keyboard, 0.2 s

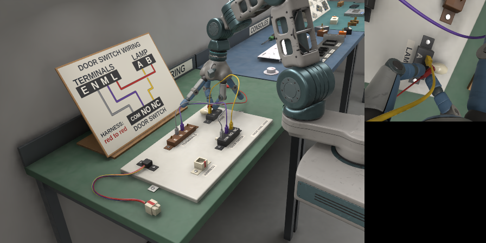R 67 539 1129, -14 99 -9, -48 1 88, 7, tips 0 -13 156, 121 0 141, 0 13 157, -121 0 141. Base. Camera 601, -4 47 88, 100 8 0

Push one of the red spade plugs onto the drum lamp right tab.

> f4 x1
